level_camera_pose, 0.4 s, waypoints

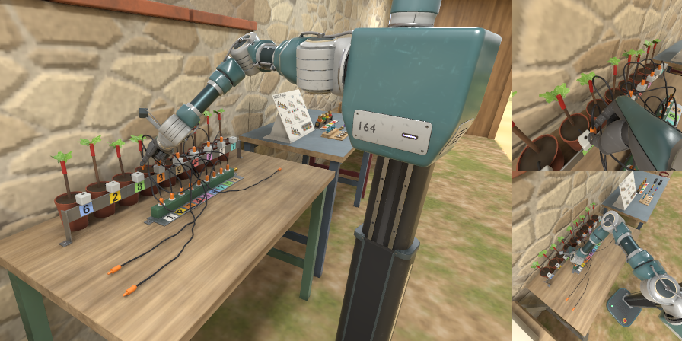R -359 381 995, -63 78 0, -1 -1 100, 1, tips 15 36 125, 16 59 127, 6 45 63, -10 43 56, -22 41 51. Base. Camera 558, 2 37 93, 100 -6 0
R410595499437578500499499600001t500500500i500500500m500500500r500500500l500500500 B500500500

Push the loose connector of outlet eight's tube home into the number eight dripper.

R405598498437578500499499600000t501509498i501489497
